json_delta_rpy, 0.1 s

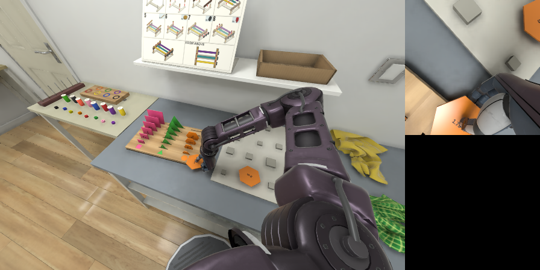R 415 -181 24, 47 49 -73, -51 -52 -68, 13, tips 13 26 104, 20 52 106, 5 51 105, -9 34 55, -18 33 50. Base. Head -28 47. Camera 121 -40 557, 60 -32 -73, -47 -88 0

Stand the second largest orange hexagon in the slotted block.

{"arm": {"grip": 0.14, "index": {"index_x": 0.2, "index_y": -2.3, "index_z": 0.1}, "middle": {"middle_x": 0.0, "middle_y": -2.1, "middle_z": -0.1}}}
